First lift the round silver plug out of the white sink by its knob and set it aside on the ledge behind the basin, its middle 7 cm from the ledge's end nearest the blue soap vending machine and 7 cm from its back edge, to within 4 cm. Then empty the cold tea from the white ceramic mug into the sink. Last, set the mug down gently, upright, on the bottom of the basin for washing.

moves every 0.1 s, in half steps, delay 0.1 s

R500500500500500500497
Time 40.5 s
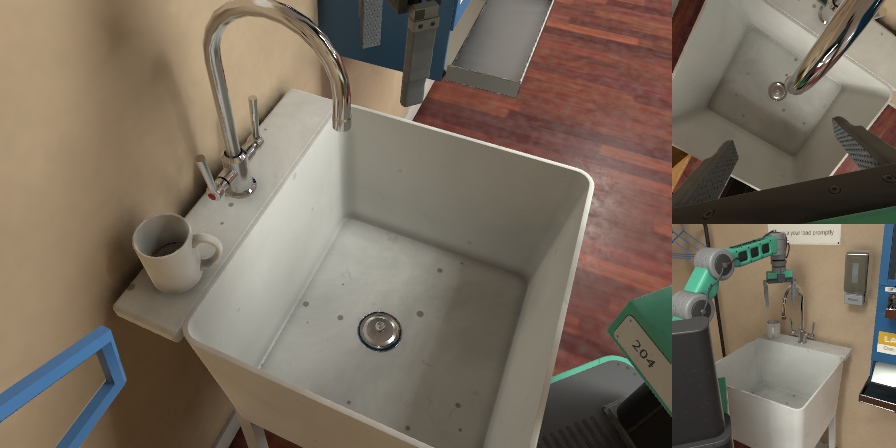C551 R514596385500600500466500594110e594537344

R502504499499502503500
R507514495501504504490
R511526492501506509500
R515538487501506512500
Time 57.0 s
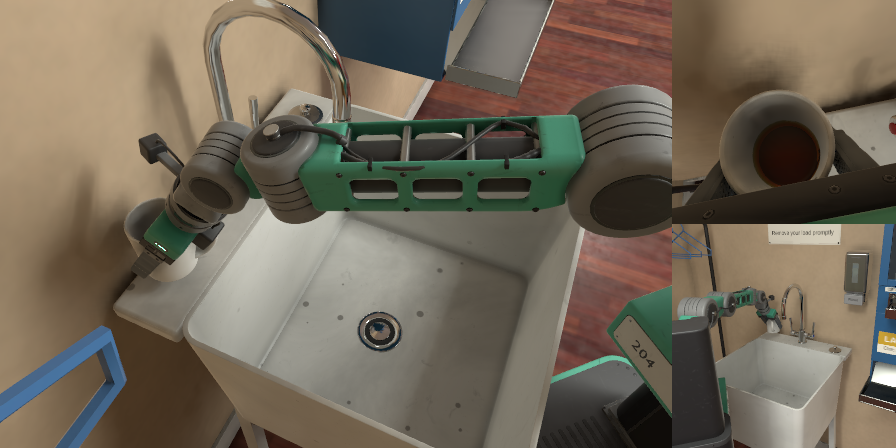C551 R435651364447582523540500592078e561578332

R574464466500490500500
R589488460500488500500
R595510458501486497500
R595516461501484497500
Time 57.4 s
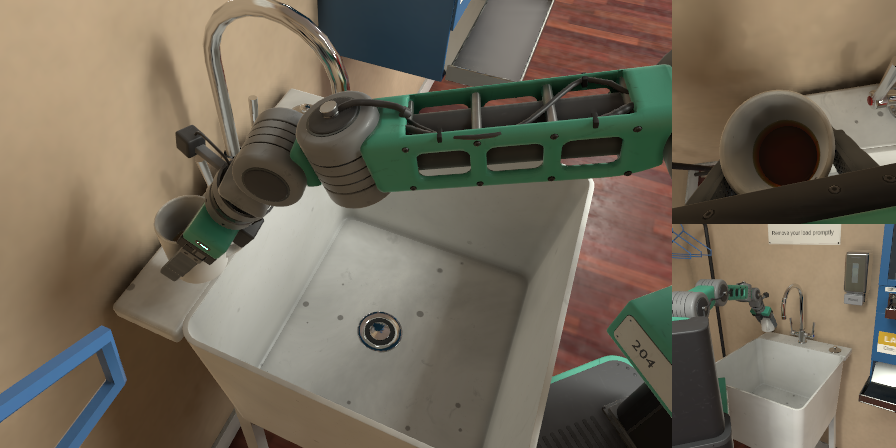C551 R452647356445581519532500595077e576563329

R594524467499484498500
R591532473499486498500
R581536483499488498500
R569534486499488498500
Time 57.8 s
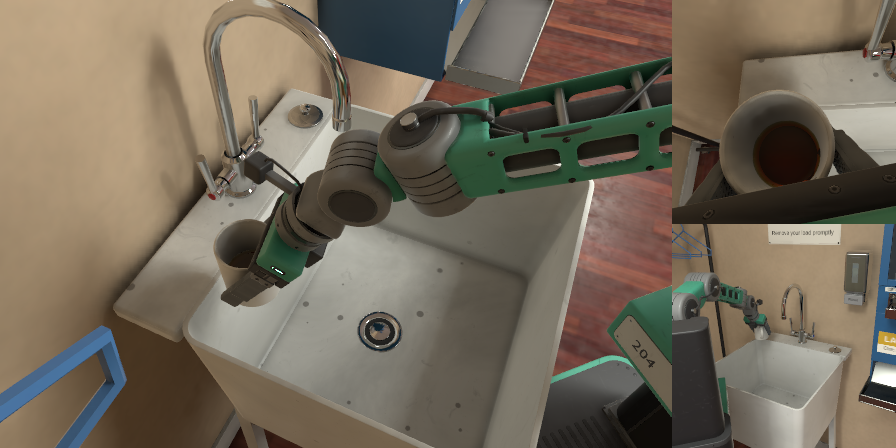C551 R469653351444581513523500597077e590556328

R549526490499490498500
R534518493
R518510497
hold
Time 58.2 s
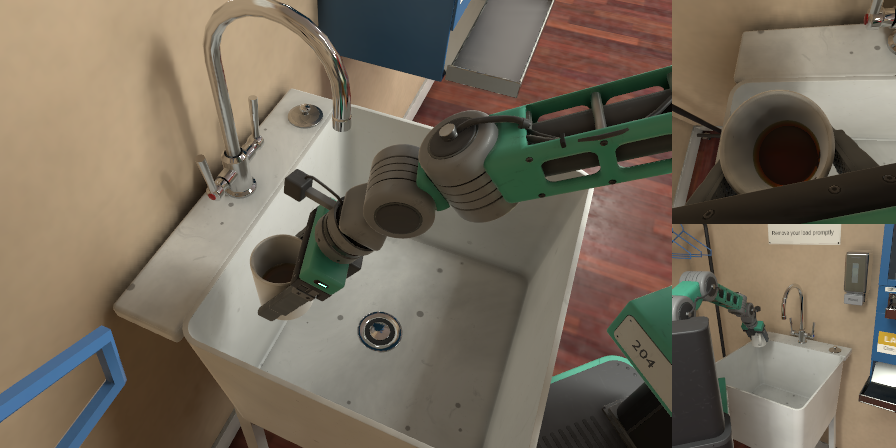C551 R477658349443582510518500598077e595555328

hold
R500498500500498500500
hold
hold
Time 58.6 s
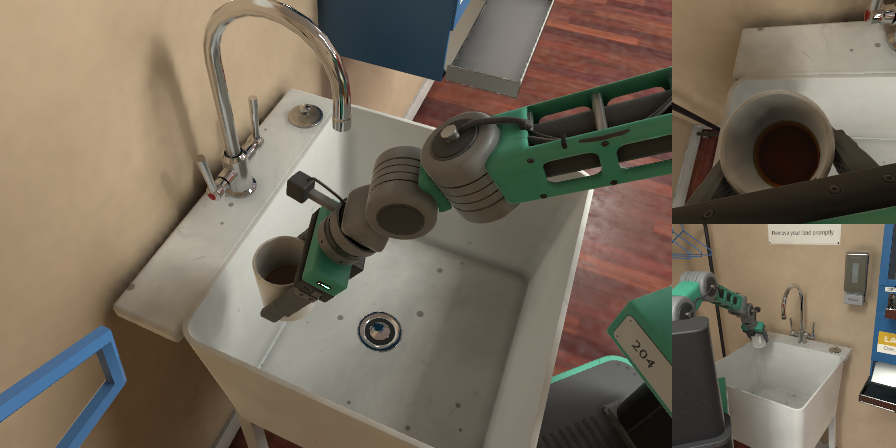C551 R477658350443582510518500598077e594555328

R501498502496508501500
R503502505490518502500
R507508507481530504500
R510512510475540505500
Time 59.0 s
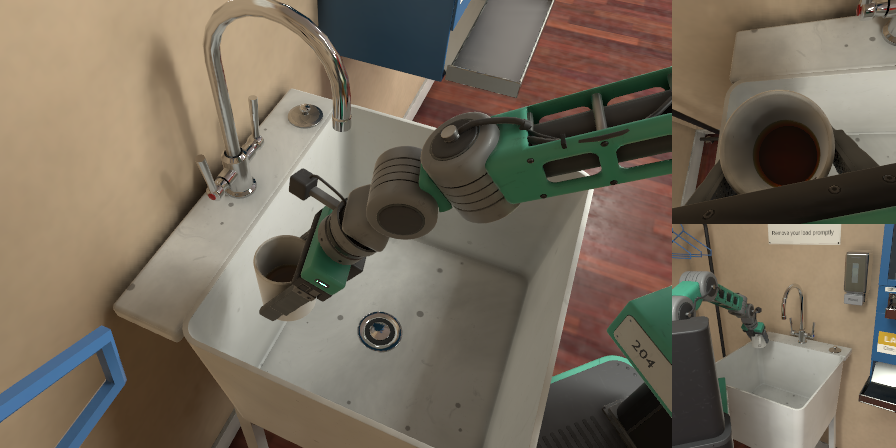C551 R478659350443582510529508596077e594555328

R512514514469548507500
R514516517464554508500
R514516517462558509500
R514518517462560509500
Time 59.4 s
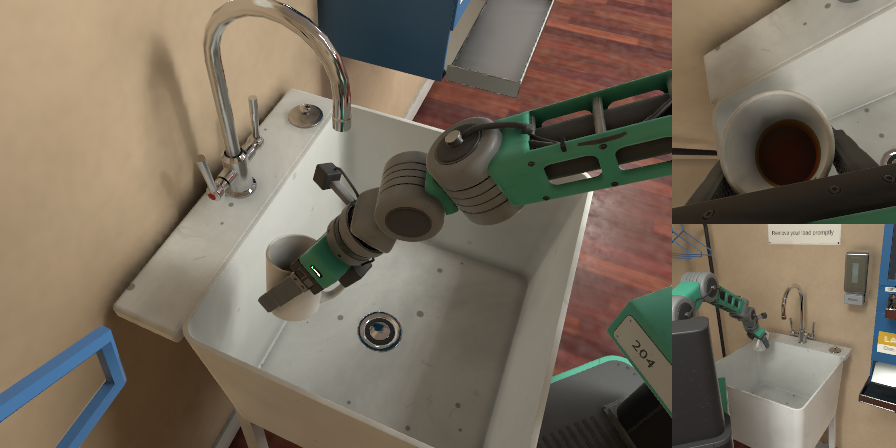C551 R480662353443581512559531574077e595556329

R513518515462560509500
R513518518461558510500
R513516515462556509500
R513516515464554511500
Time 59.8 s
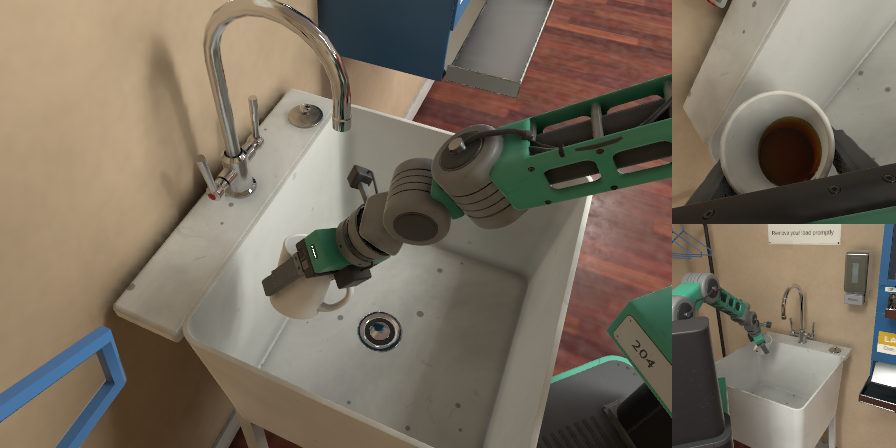C551 R483667357443581514580552528077e595556330

R512514514470546509500
R511510512474538508500
R507506510479534508500
R506506508480532509500
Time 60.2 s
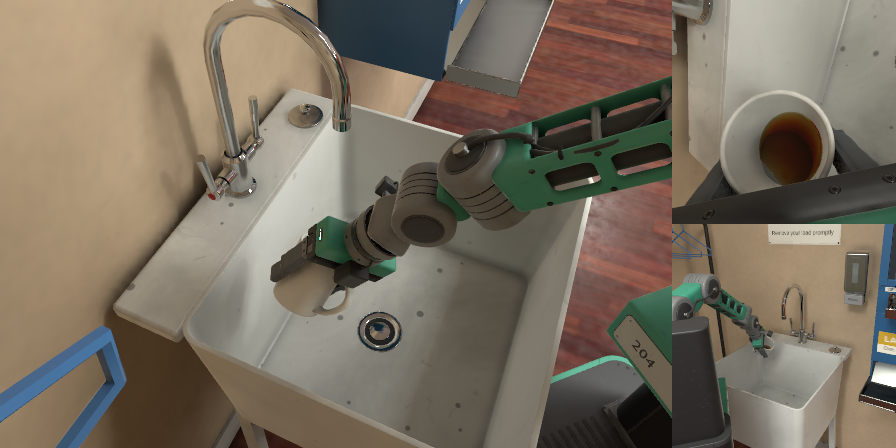C551 R484669359442580515581559499077e595557331

R506506508481530511500
R506506508479530512500
R506506508480528514500
R504504509483528517500
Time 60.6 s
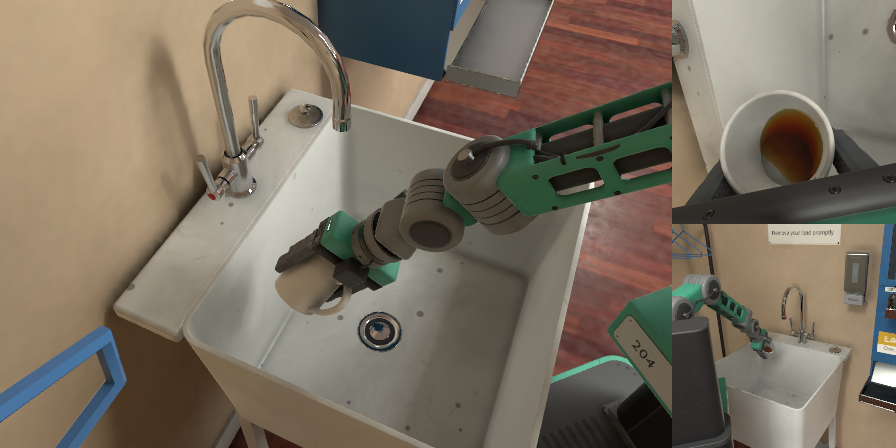C551 R485671361439577517573563474077e595558331

R504502509482528520500
R504500509482526520500
R504502509483524521500
R501500509483524524500
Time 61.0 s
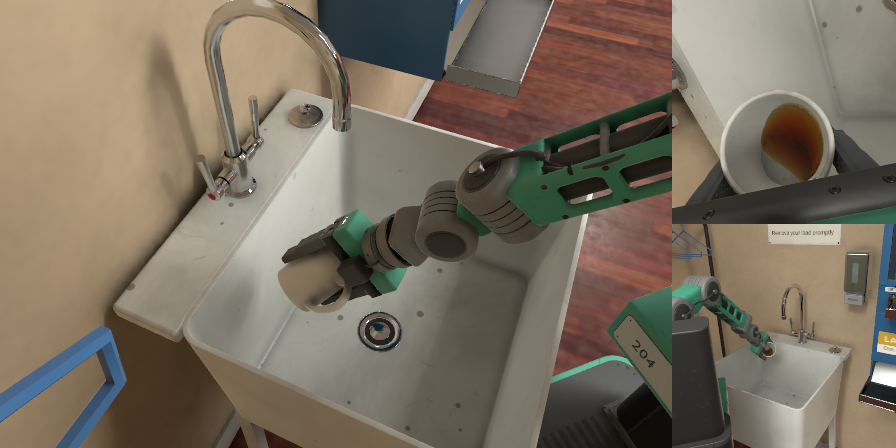C551 R486672363431570520557568454077e596559331

R503500508484522526500
R501498509483520529500
R501498509484518530500
R501498509484518530500
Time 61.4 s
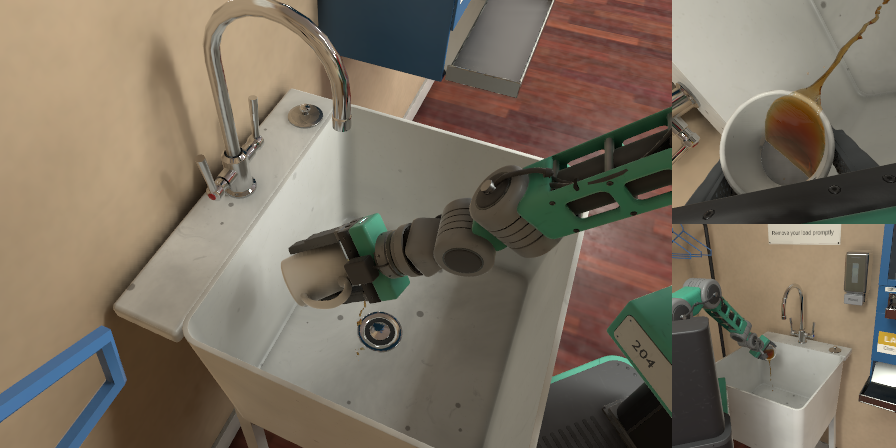C551 R486672365422558523535571439077e597561332

R502496506484516530500
R500498507486516532500e482516505
R500496507486514532500
R500496507486512532500
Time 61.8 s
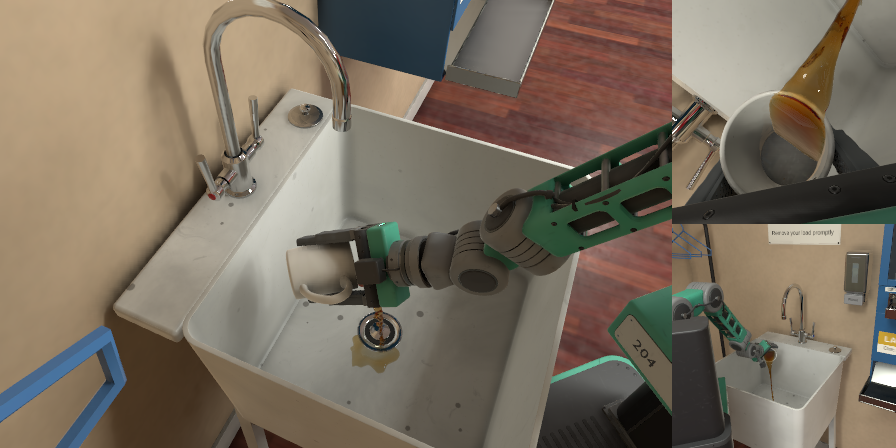C551 R486671366414543527512569429077e594565333

R503496508486512532500
R501494509485510535500
R500496507485508535500
R503496508484508533500
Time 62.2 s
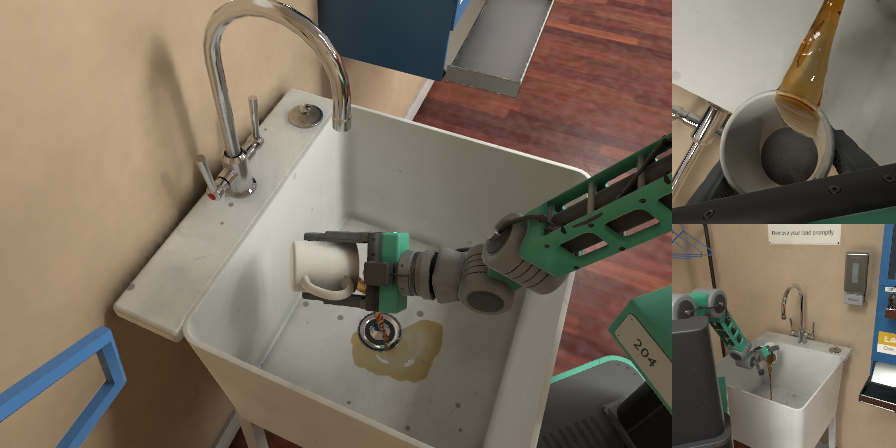C551 R486670368408524529491561422077e591572334

R503498505487506526500
R502496503489504520500
R502498503495502511500
hold
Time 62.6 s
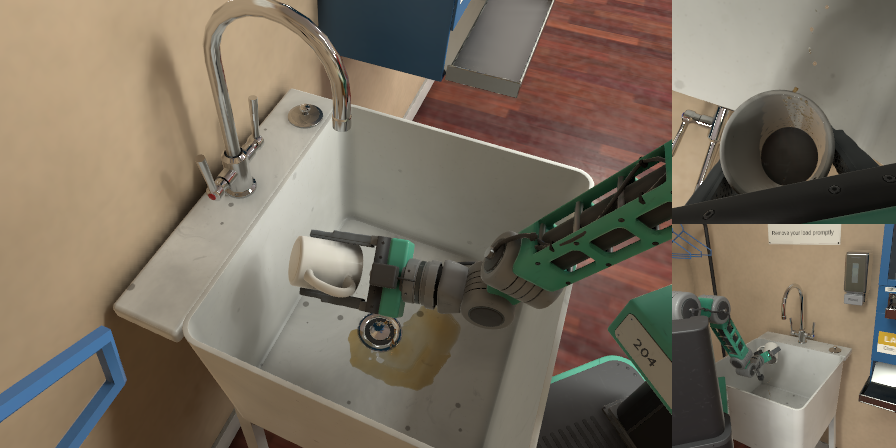C551 R486670369406513531480553418077e589577335

hold
hold
hold
hold
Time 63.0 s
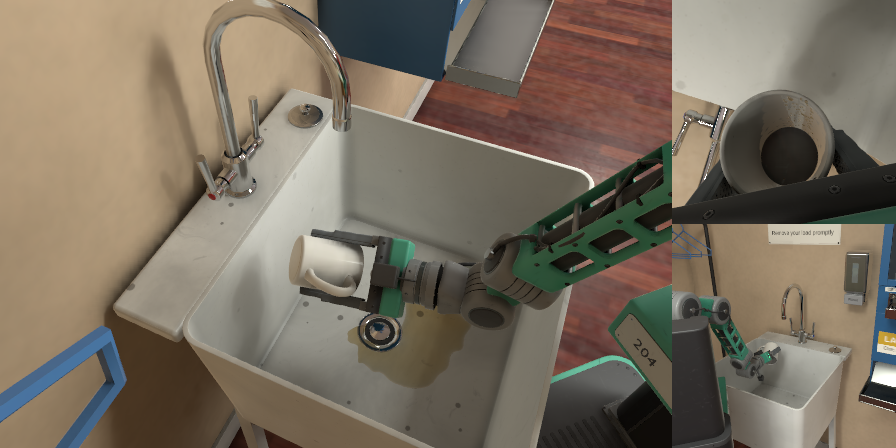C551 R486670369406513531480553418077e589577335

R499504498505498494500
R499514496512496486500
R498526494523494477500
R499536491530490467500
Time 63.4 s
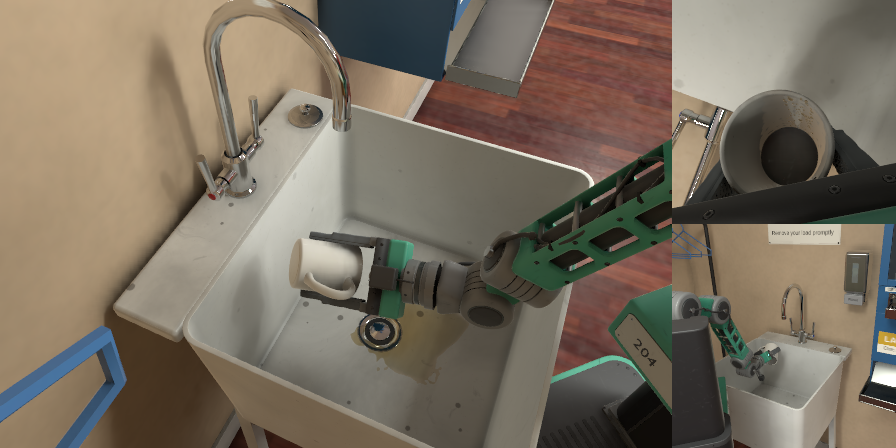C551 R486673368407519530487562422077e589577335

R498546490540484455500
R498554487547478448500
R498556487548472447500
R500558486547468445500
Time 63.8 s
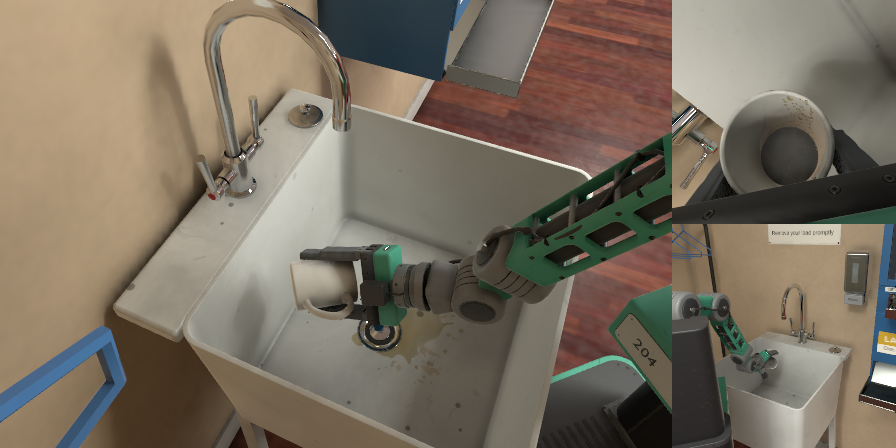C551 R486684366413541527521581446077e588574335

R501556487547464448500
R501554487546460451500
R501550487547456455500
R502550489546454458500
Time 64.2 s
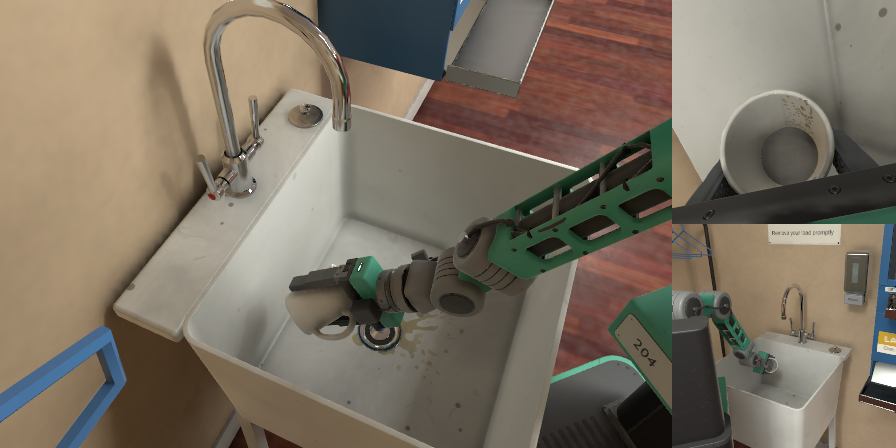C551 R486697363426563521563577491077e584574335

R503550491545452464500
R502548492545450466500
R502546492544446469500
R500544493544444472500
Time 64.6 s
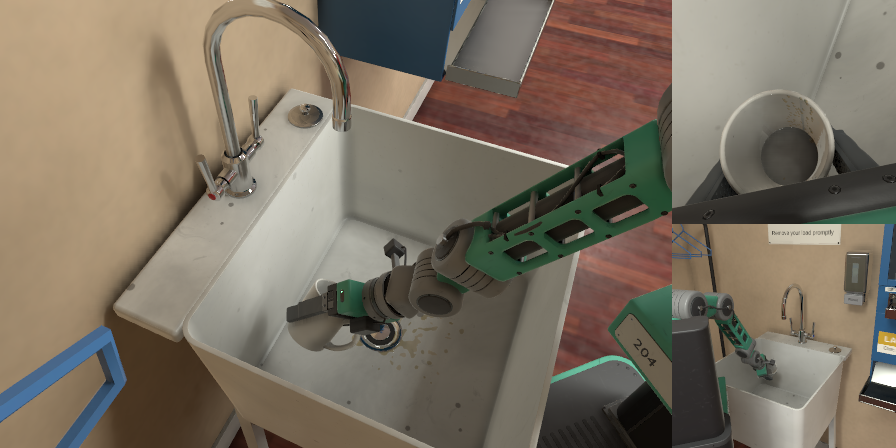C551 R486705362434573518574559532077e580578336

R501544494545442474500
R501542494544442476500
R501542494544442479500
R501540494541442481500
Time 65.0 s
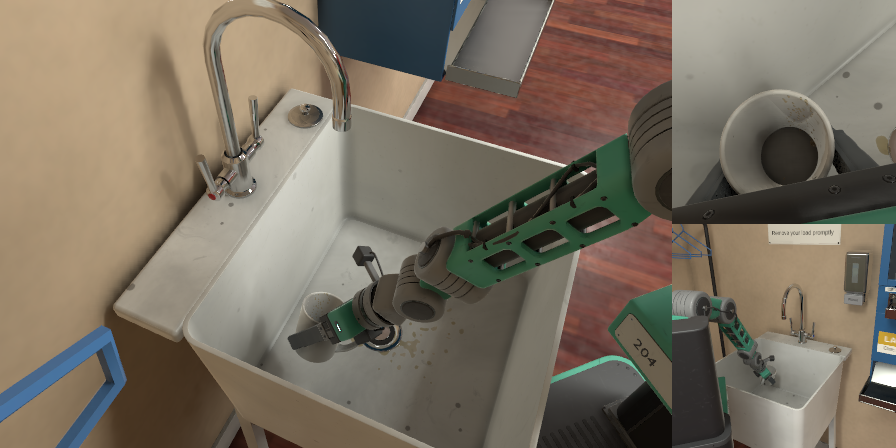C551 R486714361440578516560531574077e575583336

R502536496536448482500
R501530497530456487500
R502538496524464488500
R502550496519470489500e470530506
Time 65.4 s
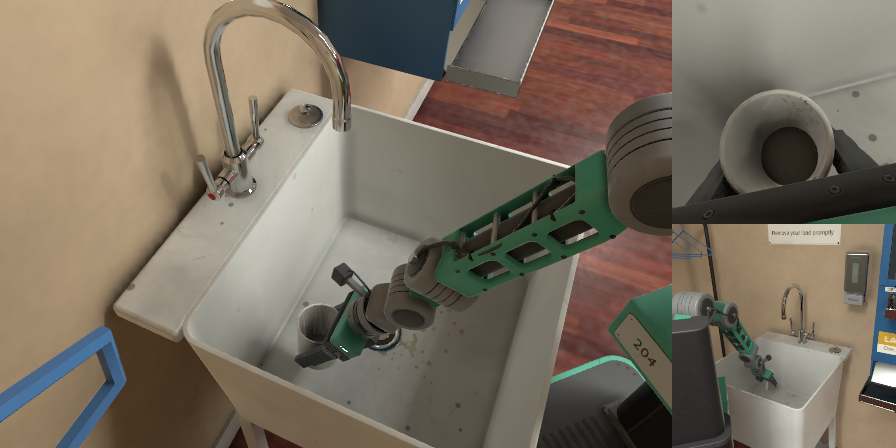C551 R486722360444581515534507594077e572588337

R499560498513482494500
R502566499506492498500
R504562499
R503550501500500500500
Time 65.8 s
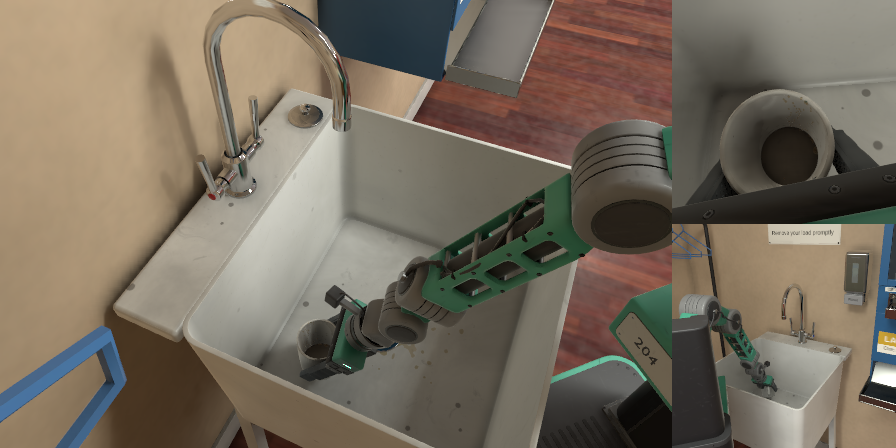C551 R486735360445582514525500597077e568598338

R500534500
R500520500
hold
hold
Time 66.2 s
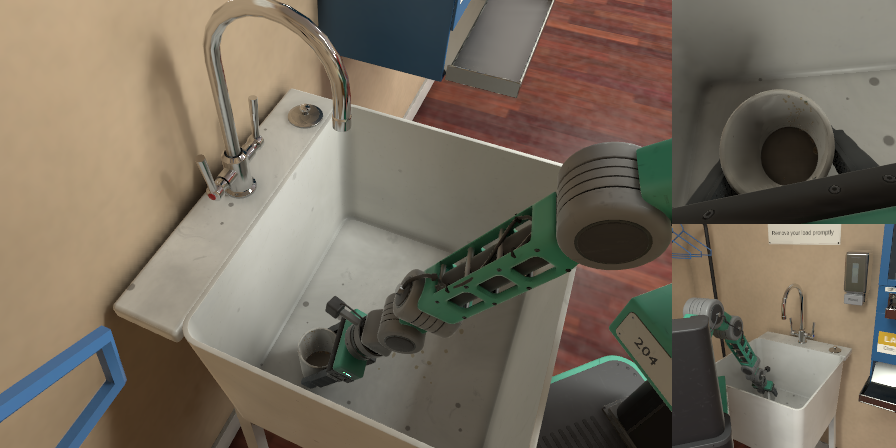C551 R486740360445582514526500597077e567603338

hold
R503502501502500499533
hold
hold
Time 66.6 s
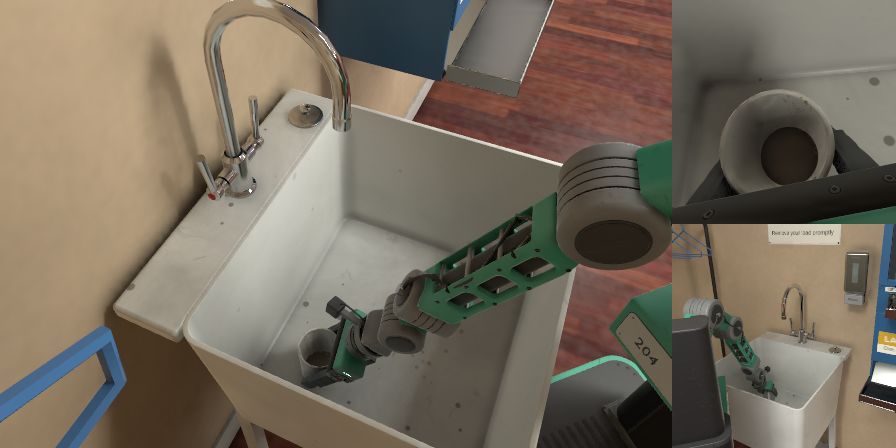C551 R486740360445582514526500597077e567603338

hold
hold
hold
hold
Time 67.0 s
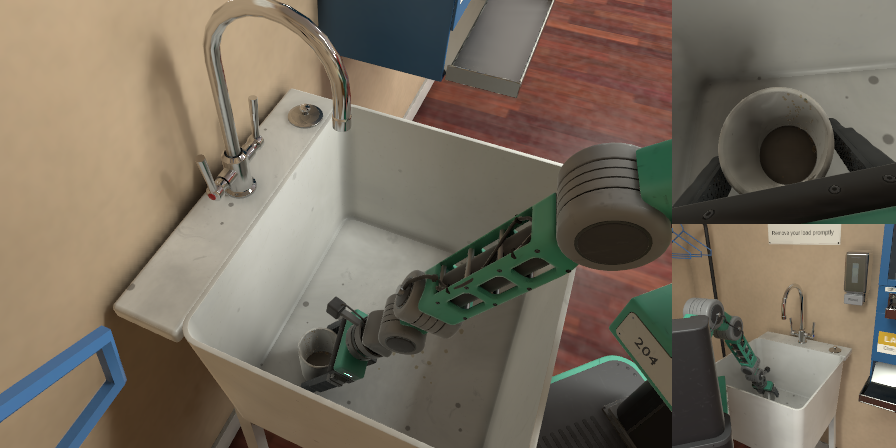C551 R486741360445582515526500597108e567603338

hold
hold
hold
R500492500
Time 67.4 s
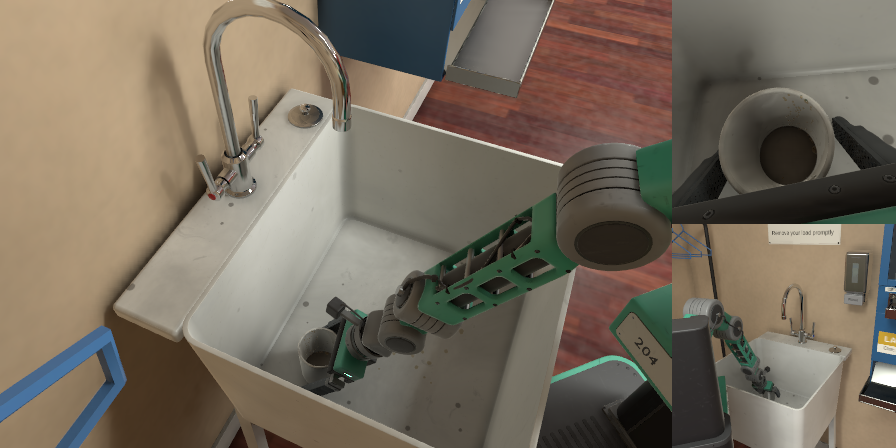C551 R486741360445582515526500597110e567603338

R502476499499500498500
R506450498498500497500
R509426499498500494500
R510408498499500491500
